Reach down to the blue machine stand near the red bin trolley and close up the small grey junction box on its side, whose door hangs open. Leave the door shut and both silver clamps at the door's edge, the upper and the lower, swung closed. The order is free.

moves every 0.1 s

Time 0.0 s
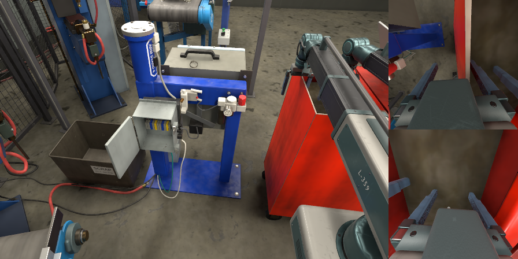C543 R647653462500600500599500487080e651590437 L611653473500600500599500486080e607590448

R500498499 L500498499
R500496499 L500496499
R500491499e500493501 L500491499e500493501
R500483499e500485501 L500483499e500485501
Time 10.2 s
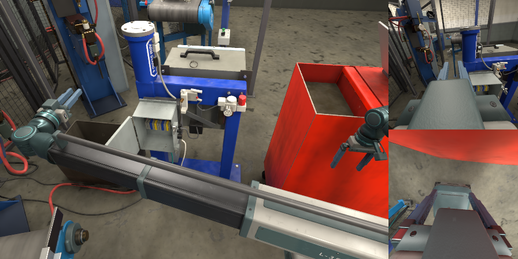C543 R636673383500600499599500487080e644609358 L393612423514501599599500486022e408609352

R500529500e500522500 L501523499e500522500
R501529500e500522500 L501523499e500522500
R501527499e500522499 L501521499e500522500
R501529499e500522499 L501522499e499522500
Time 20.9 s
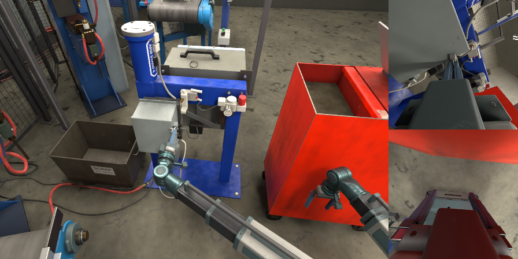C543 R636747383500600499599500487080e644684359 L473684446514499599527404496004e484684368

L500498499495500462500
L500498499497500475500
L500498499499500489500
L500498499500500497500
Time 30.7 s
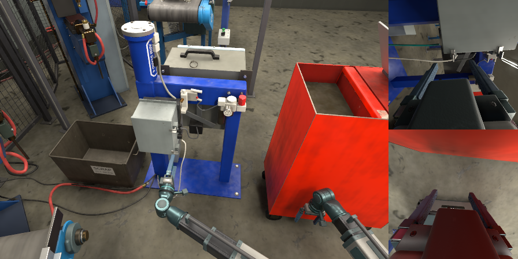C543 R636786383500600499599500487080e644723359 L471723431513499599496400500080e483723355

L496498470
L498498479
L499498490
hold
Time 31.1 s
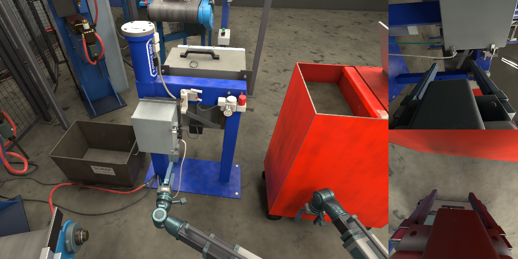C543 R636786383500600499599500486080e644723359 L470723421513499599496400499080e483723347

hold
R501499499
L501498499
hold
R500499500
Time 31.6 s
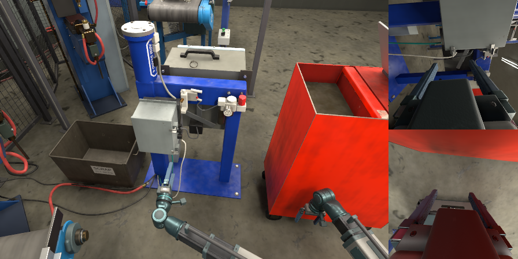C543 R636786382500600499599500487080e644723358 L470723421514499599496400499080e483723347

hold
L501499500
hold
hold
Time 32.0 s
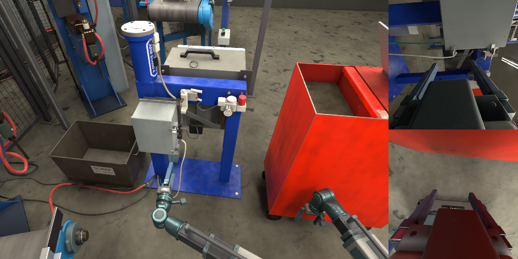C543 R636786383500600499599500487080e644723359 L470723421514499599496400500080e483723347

hold
hold
hold
hold
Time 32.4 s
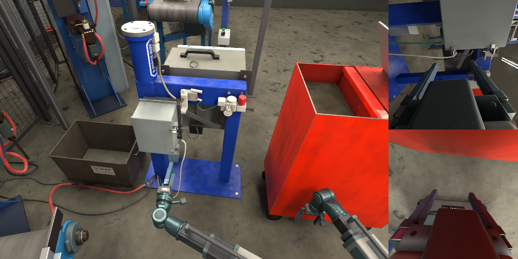C543 R636786383500600499599500487080e644723359 L470723421514499599496400500080e483723347

done
